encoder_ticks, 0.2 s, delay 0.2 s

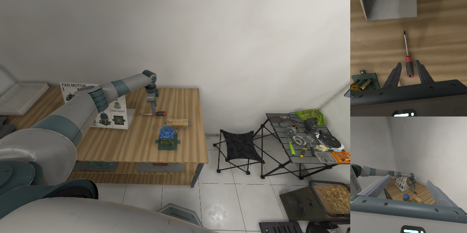R joints 21 39 36 125 -60 88 -4, 442 -312 1435, 35 93 -7, 89 -36 -27, 128. L joints 62 33 -74 57 70 -77 -52, 724 350 925, 0 0 -100, 96 28 0, 50. Torso joints 924. Base. Head 16 51. Camera 129 21 1643, 61 18 -77, 28 -96 0
2287,2486,2459,3475,1366,3045,2006,128,2753,2423,1208,2691,2847,1168,1461,50,924,0,0,2048,2232,2624

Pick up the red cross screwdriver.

2288,2486,2458,3474,1366,3045,2005,128,2751,2422,1207,2690,2844,1173,1461,50,924,0,0,2048,2234,2624
